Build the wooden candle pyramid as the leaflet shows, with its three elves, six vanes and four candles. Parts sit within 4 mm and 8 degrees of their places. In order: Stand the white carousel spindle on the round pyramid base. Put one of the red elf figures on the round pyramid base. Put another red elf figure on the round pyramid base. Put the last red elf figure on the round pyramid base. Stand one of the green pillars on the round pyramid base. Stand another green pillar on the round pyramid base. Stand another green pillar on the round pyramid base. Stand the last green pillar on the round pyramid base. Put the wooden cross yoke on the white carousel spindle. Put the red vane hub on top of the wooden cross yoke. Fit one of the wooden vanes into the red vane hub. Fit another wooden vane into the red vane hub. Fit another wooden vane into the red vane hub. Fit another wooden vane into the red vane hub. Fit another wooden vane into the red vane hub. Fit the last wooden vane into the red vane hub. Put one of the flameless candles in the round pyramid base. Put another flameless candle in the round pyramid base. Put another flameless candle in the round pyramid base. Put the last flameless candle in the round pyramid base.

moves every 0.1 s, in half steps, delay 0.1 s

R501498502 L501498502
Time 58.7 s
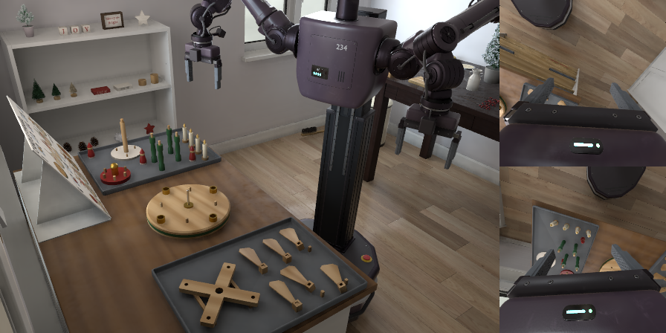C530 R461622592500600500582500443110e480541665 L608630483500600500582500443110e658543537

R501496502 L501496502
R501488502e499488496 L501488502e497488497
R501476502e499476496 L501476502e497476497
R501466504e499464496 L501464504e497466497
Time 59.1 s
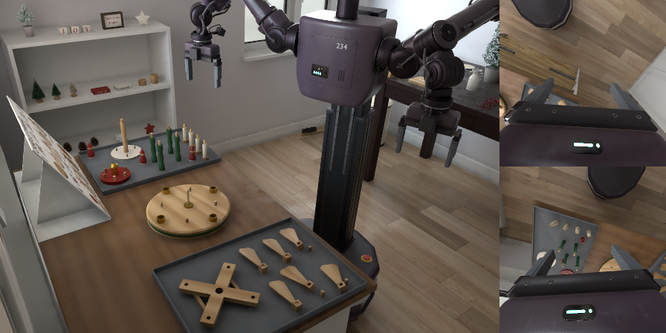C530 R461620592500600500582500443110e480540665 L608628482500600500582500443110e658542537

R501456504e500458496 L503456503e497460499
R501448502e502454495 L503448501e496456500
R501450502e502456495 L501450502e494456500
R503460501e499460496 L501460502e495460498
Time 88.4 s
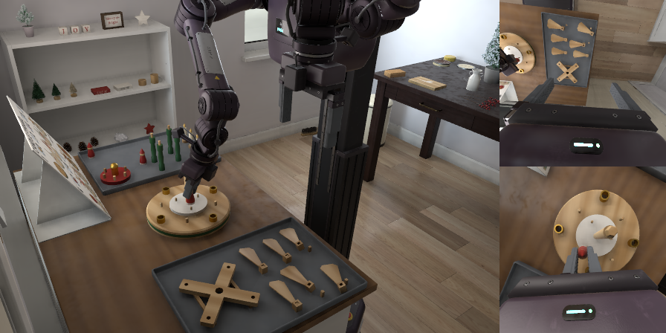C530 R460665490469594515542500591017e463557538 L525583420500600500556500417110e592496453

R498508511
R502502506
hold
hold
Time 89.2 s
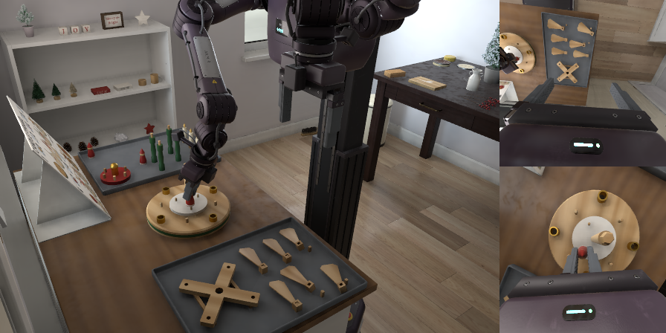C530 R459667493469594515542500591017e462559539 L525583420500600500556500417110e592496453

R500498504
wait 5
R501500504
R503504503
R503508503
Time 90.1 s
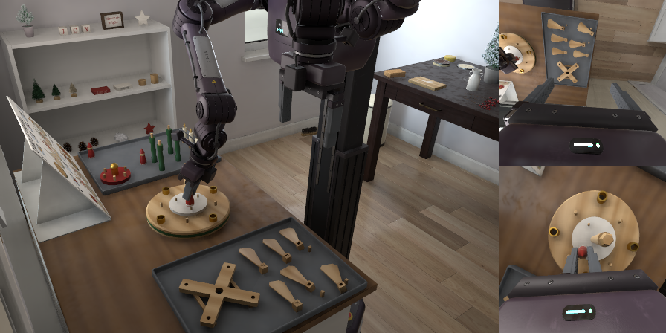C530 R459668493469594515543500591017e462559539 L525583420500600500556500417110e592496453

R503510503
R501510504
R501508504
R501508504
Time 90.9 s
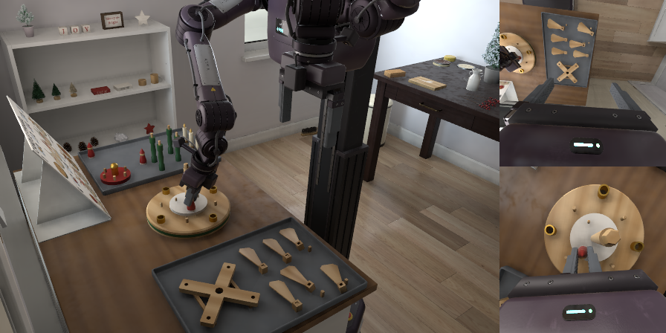C530 R460672493469594515542500591017e463564540 L525583420500600500556500417110e592496453

hold
hold
R500502504500500500515
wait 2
R500500504
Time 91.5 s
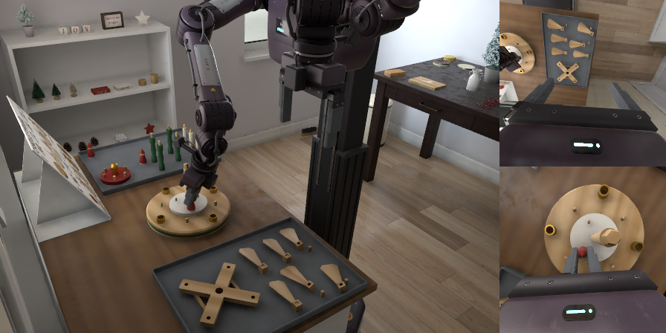C530 R460672493469594515542500591022e463564540 L525583420500600500556500417110e592496453

hold
hold
hold
hold
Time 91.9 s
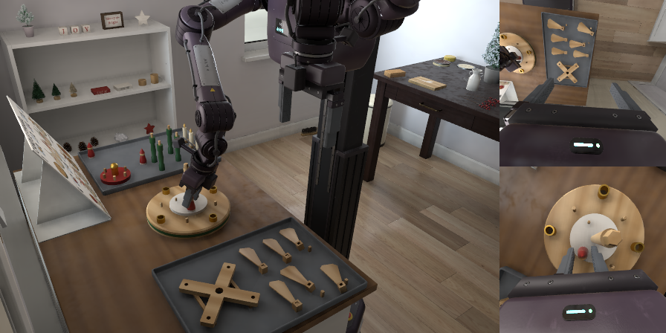C530 R459673493469594515542500591032e463564540 L525583420500600500556500417110e592496453

hold
R501474502
R502448499
R505434490
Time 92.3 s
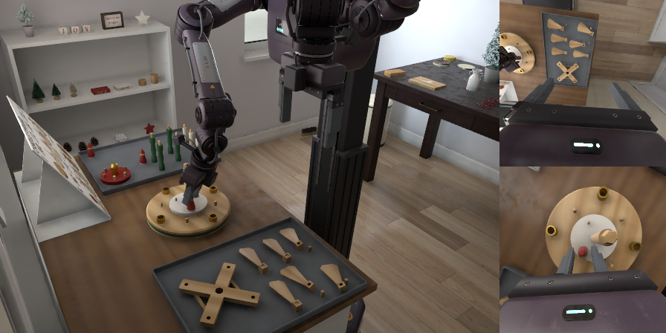C530 R459667492469594515542500591032e461561540 L525583420500600500556500417110e592496453

R510430481
R507418485e503444490
R500408500499500498504e493418498 Le493500498
R483418530498498494500e465414531
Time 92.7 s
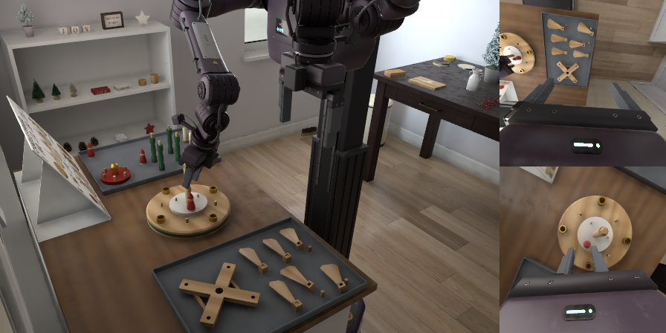C530 R461652489469594514542500591032e461553539 L525583420500600500556500417110e592496453

R465442560496494489500e438434566
R451472579494492483500
R445498587492490479500
R448512588492490479500
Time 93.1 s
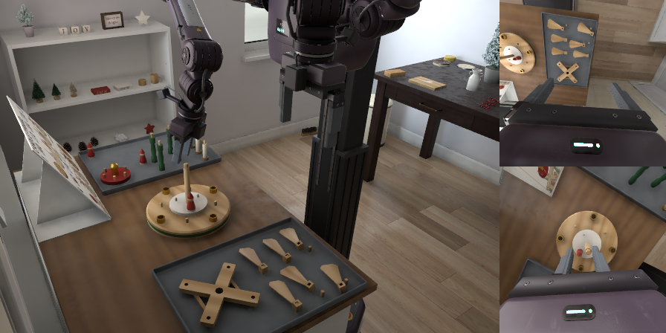C530 R451642504480598508537500593036e444537559 L525583420500600500556500417110e592496453

R450516587492490479500
R452516587492490479500e463500610
R452514587493490481500e475498604
R450514587495490481500
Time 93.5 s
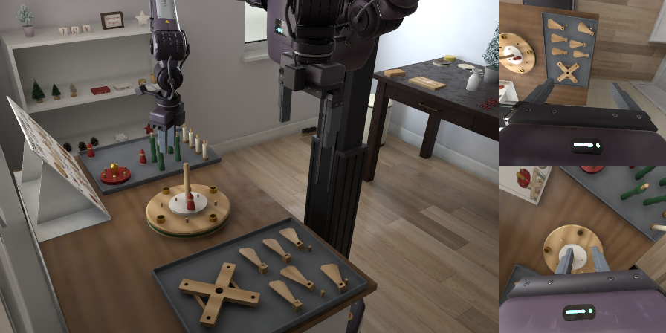C530 R439646523494600502529500596036e434537584 L525583420500600500556500417110e592496453

R448516588494490479500
R448516588494490479500
R448514588495488481500e503524580
R448514588495488481500e505528571
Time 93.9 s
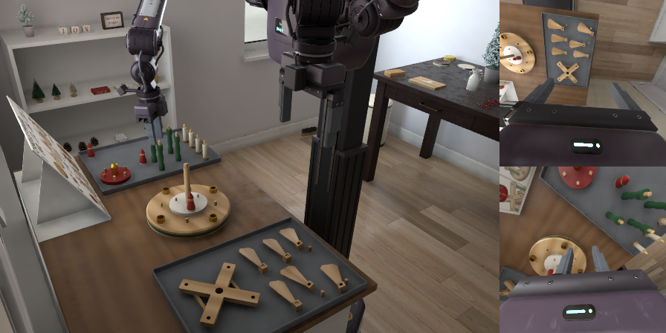C530 R427649542510599498521500598036e433540605 L525583420500600500556500417110e592496453

R448514588497490480500e505530554
R450516587497490480500e508530531
R453522586497490480500
R457536574498490484500e498530490
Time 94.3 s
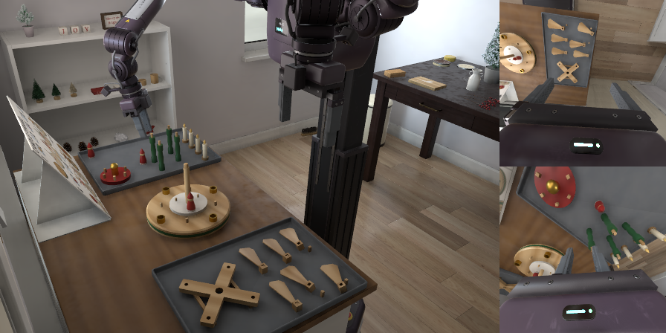C530 R415653561526596496513500599036e435546615 L525583420500600500556500417110e592496453

R464550563499492485500e496542474
R478556543498496490500
R489552521499498496500
R499542509
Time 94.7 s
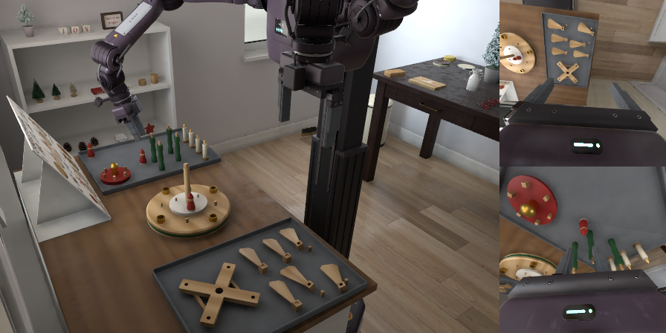C530 R409664571534594496509500600036e434552611 L524583420500600500556500417110e592496453

R501528504
R503512501
hold
R503500501
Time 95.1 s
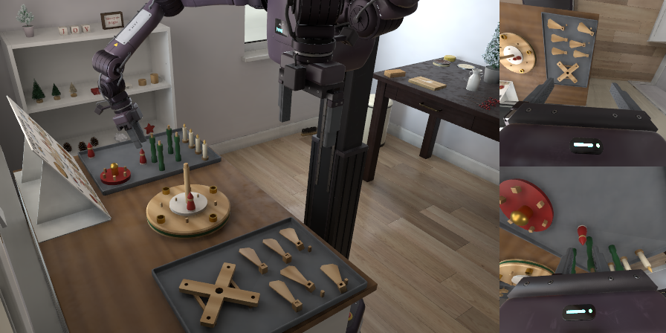C530 R409669571534594497509500600036e434556608 L525583420500600500556500417110e592496453

hold
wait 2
R504498499
hold
R504498499
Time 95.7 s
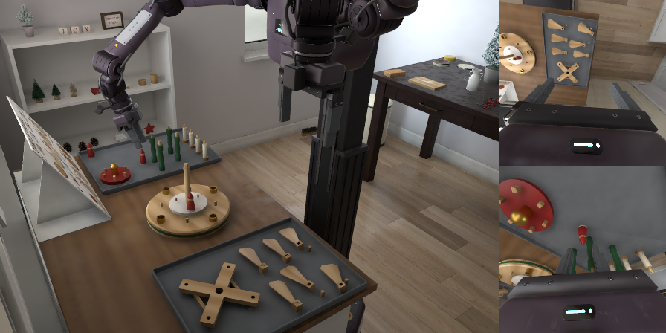C530 R409669571534594497509500600036e434556608 L524583420500600500556500417110e592496453

hold
hold
hold
R503516503502498499500
R504536505
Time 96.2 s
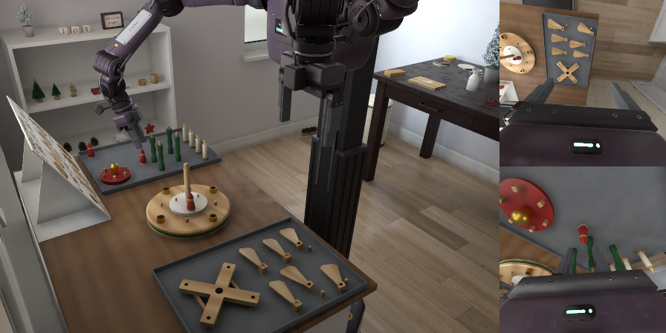C530 R409669571534594497509500600036e434556608 L525583420500600500556500417110e592496453

R505542502
R503538503
R503530501
R503520501
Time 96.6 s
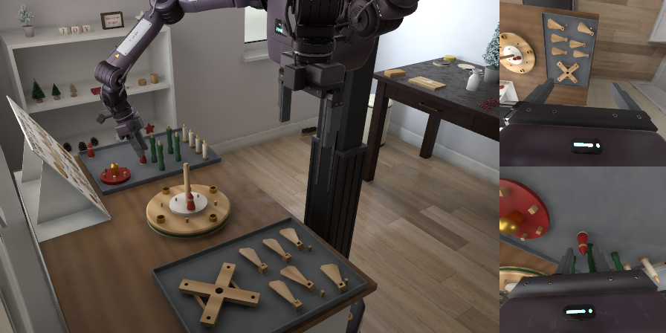C530 R410678571535594498508499600036e435562604 L524583420500600500556500417110e592496453

R503508501
hold
R503498501501500502464
hold
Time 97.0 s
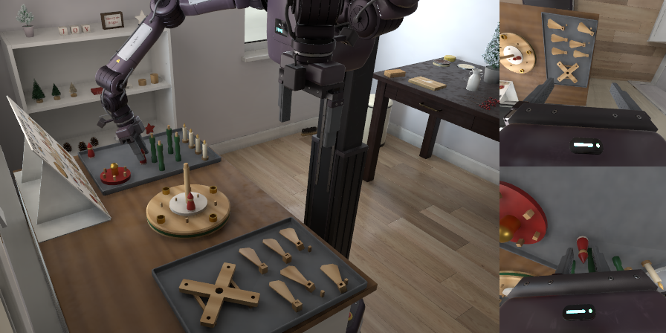C530 R410681571535594498508499600036e435564603 L525583420500600500556500417110e592496453

hold
hold
hold
hold
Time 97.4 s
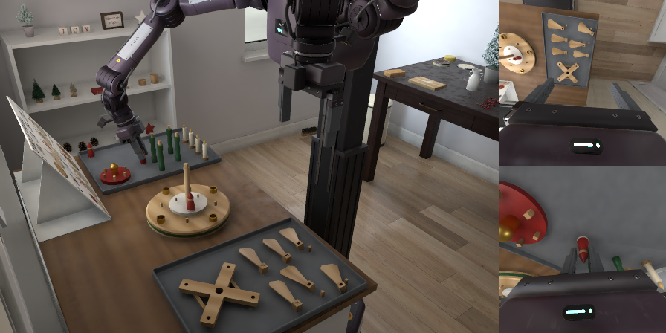C530 R410681571534594498508499600017e435564603 L525583420500600500556500417110e592496453

hold
hold
R503478503
R503460497
R507458467
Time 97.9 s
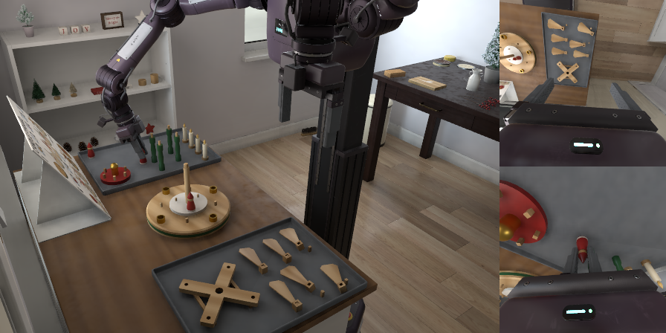C530 R410679571534594498508499600017e435563604 L524583420500600500556500417110e592496453

R513468439499502498500
R515476415
R518480406500504500500
R521482402
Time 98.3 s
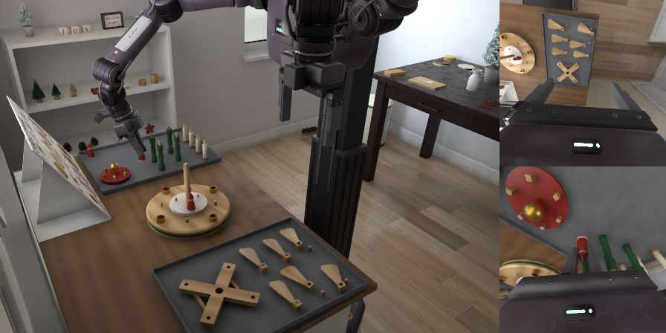C530 R412672559534594497509500600017e434560600 L525583420500600500556500417110e592496453

R526482405500504500500
R533482406498504501500e503498439
R539482412498504501500
R549480415
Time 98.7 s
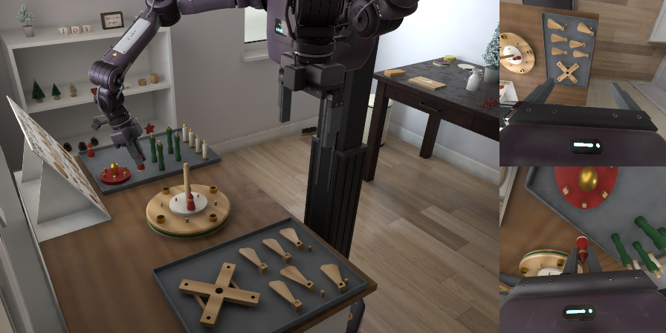C530 R418668535534594496513500599017e435559586 L525583420500600500556500417110e592496453

R558482420500504500500
R563484425500504500500
R567484430497504499500
R568484436
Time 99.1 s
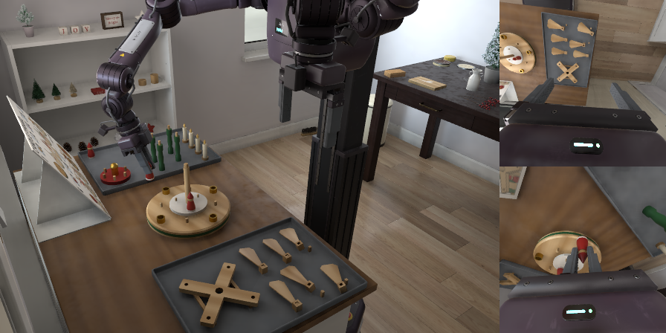C530 R429664519534594495515500599017e436560580 L525583420500600500556500417110e592496453

R562488442500502500500
R549496456500502500500
R539506468
R530514482498502501500
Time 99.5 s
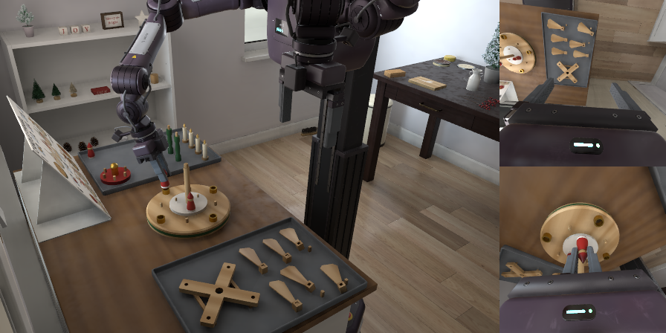C530 R444663505534594494517500599017e439562572 L525583420500600500556500417110e592496453

R521518494
R515518501
R515514501
hold
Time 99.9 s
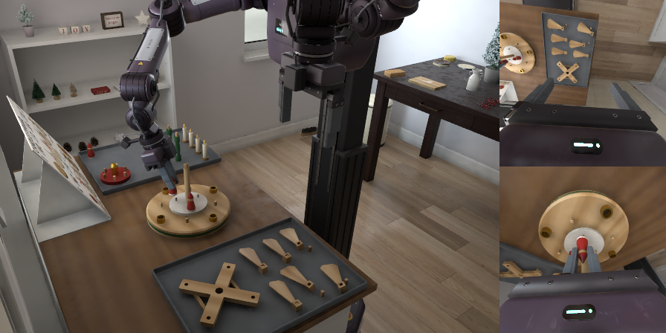C530 R448667503534594493518501598017e440565571 L525583420500600500556500417110e592496453

R503500503
hold
hold
hold
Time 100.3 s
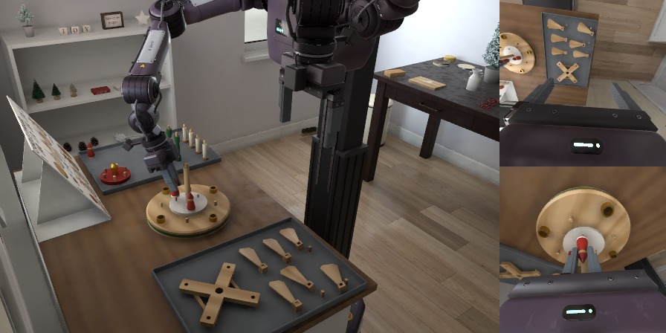C530 R449667502534594493518501598017e440565572 L525583420500600500556500417110e592496453

hold
hold
R500500504
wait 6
R501500504502500499500
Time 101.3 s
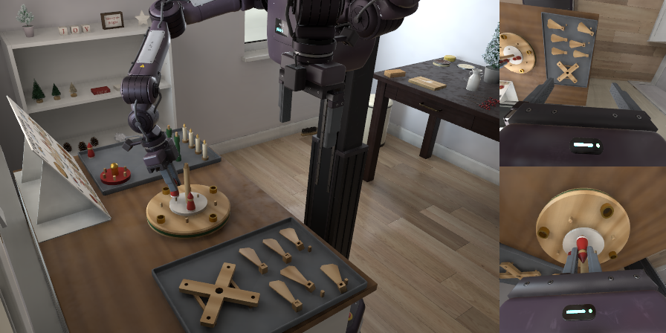C530 R449667503534594493518501598017e440565572 L525583420500600500556500417110e592496453

R503504503
R505508502503500501500
R503510503
R501510504
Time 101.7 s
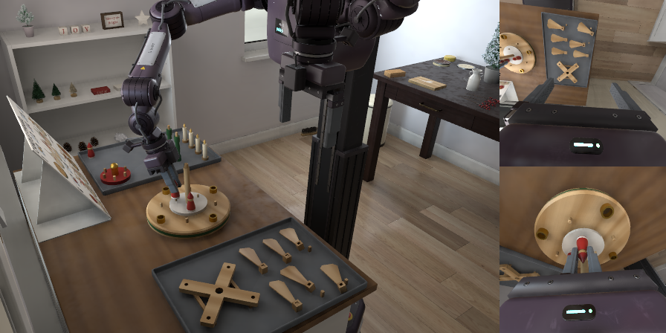C530 R449669503533594495518499598017e440566570 L525583420500600500556500417110e592496453

R501508504
R501508504
R501510504
R501508504
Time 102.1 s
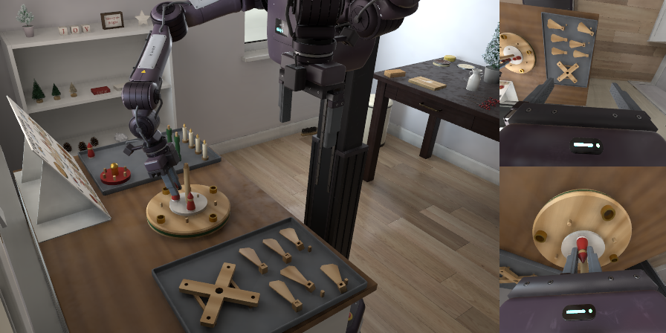C530 R449672503533594495518499598017e441567569 L525583420500600500556500417110e592496453

hold
hold
R501500502500500500515
hold
hold
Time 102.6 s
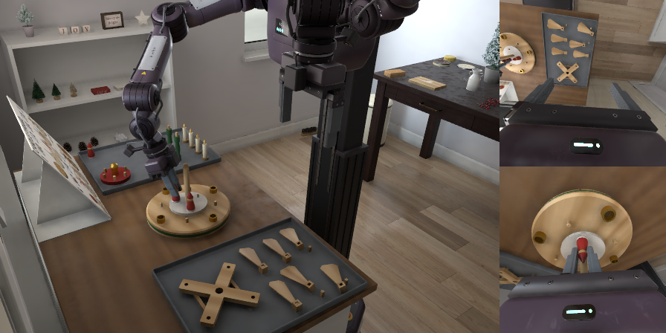C530 R449672503534594495518499598017e442568569 L525583420500600500556500417110e592496453

hold
hold
hold
hold
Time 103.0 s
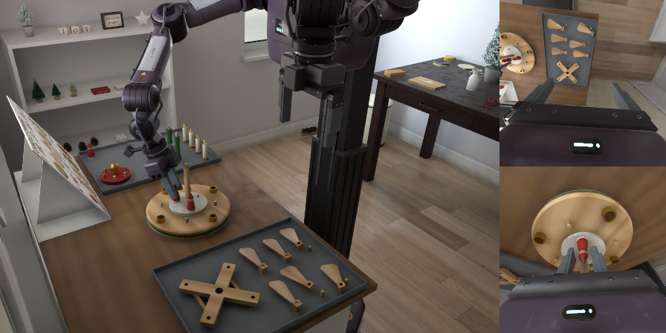C530 R449672503533594495518499598032e442568569 L525583420500600500556500417110e592496453

R501498504
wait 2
R501474504
R498452505498500501504
R480446520500500506500e483462522
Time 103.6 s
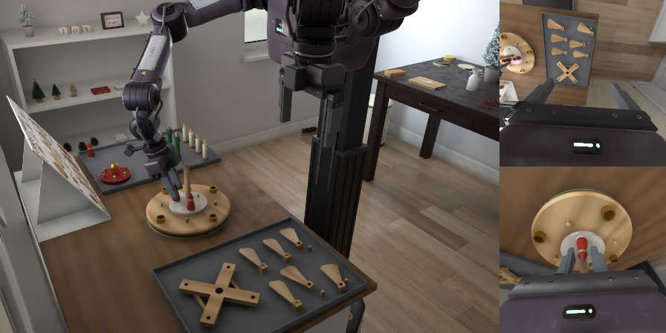C530 R450670503534594495518499598032e441567570 L525583420500600500556500417110e592496453

R462452540502498510500e480458527
R442470556502498516500
R427492568503498520500
R421504575503498520500
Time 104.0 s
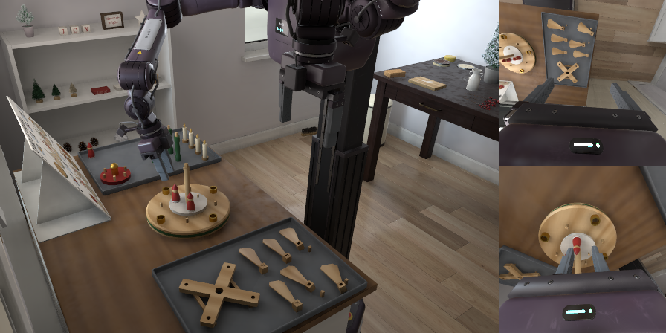C530 R439661512524597496517500599036e435557581 L525583420500600500556500417110e592496453

R421504573504496522500
R423504574504496522500
R423502572504498522500
R421504573504498522500
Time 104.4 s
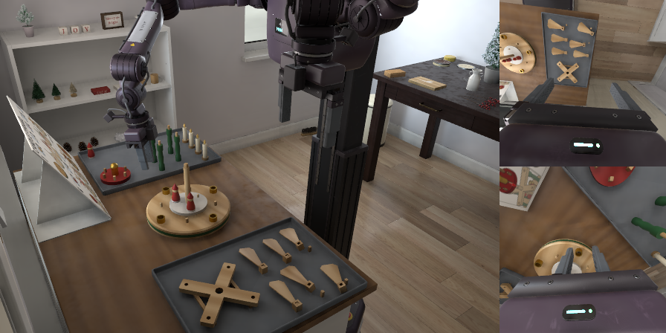C530 R421662527507600499515500599036e433554591 L525583420500600500556500417110e592496453

R423504572502498523500e496488536
R423504572502498523500e498486535
R423502572502498523500
R423502572502496523500
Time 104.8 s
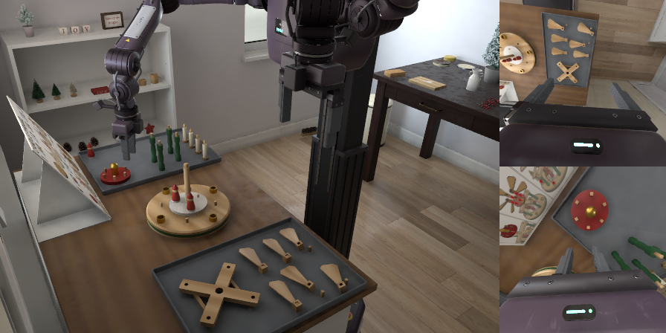C530 R403663543490600501513500599036e433552601 L525583420500600500556500417110e592496453

R423502572504496522500
R422502570502498523500e505510536
R422502570502498523500e507512536
R423502572502498523500
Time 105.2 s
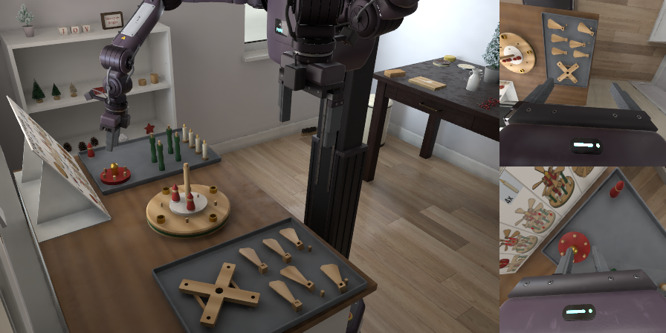C530 R385664558474596503511500599036e434552610 L525583420500600500556500417110e592495453

R424500570502498523500
R427502568502498523500
R432504562501498521500e507524523
R445508553502498516500e505526513
